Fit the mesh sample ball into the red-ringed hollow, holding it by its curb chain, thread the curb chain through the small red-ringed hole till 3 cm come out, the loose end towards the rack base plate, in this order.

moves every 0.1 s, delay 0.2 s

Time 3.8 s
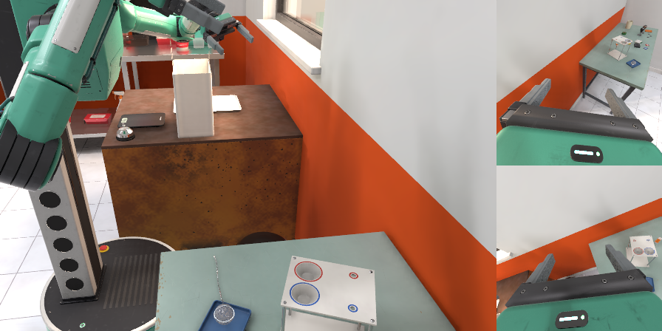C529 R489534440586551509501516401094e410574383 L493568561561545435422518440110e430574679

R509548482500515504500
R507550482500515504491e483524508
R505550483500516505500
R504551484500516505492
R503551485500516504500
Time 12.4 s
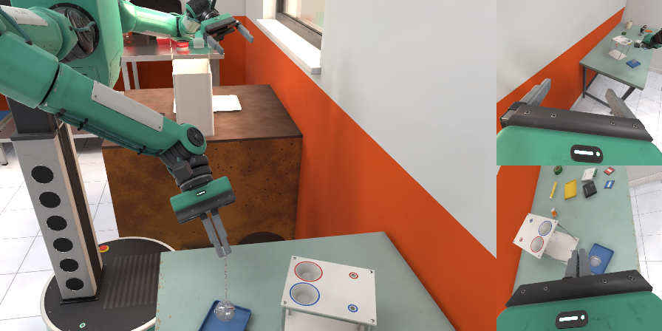C529 R490622378539570441408524468003e402528380 L493568561561545435422518440110e430574679

R513454499502501495500
R518453499503501494500
R521453499503501494500
R527457498502501493500
R531464497502501493500
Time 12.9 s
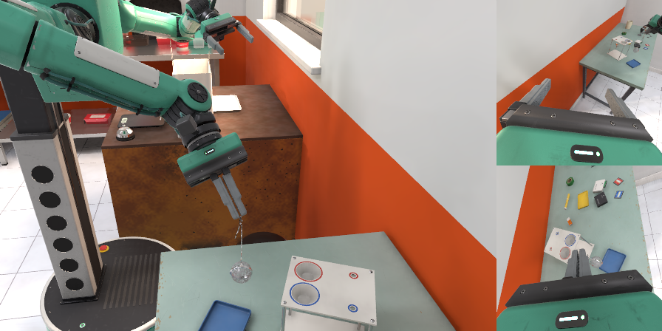C529 R498600377544569443410534471003e396518382 L493568561561545435422518440110e430574679

R534473497502500494500
R534479497502500494500
R533486497502501494500
R530491497502501495500
R525496498501500496500
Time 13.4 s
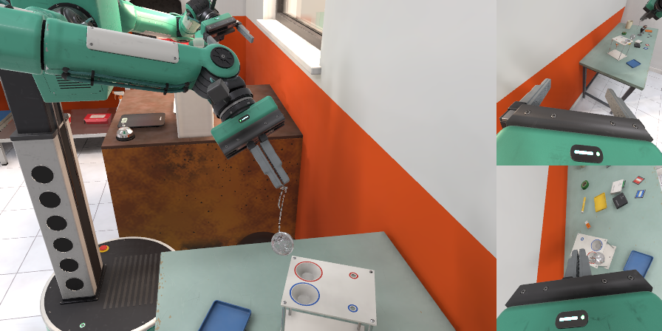C529 R516584375551566445414544473003e399526380 L493568561561545435422518440110e430574679

R519499499500500497500
R512500500
R506499500
R502498500500500499500
R500498501
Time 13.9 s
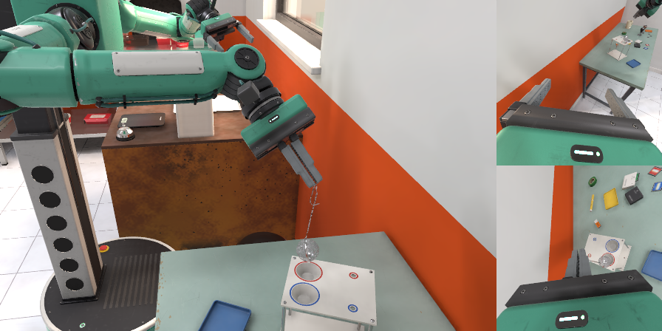C529 R527584374554565446416549475003e407542379 L493568561561545435422518440110e430574679

hold
hold
hold
hold
hold
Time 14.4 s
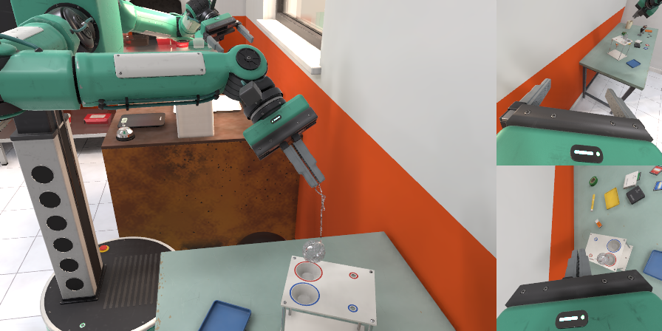C529 R528584374554564446417549475003e408543379 L493568561561545435422518440110e429574679

R497498500
hold
R498498501
hold
hold
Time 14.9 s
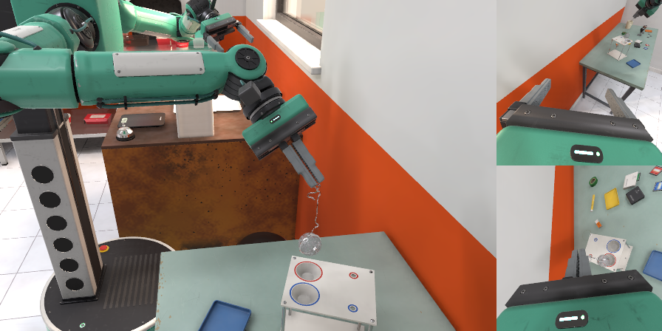C529 R528584374554564446417549475003e408542379 L493568561561545435422518440110e430574679

hold
hold
hold
hold
hold
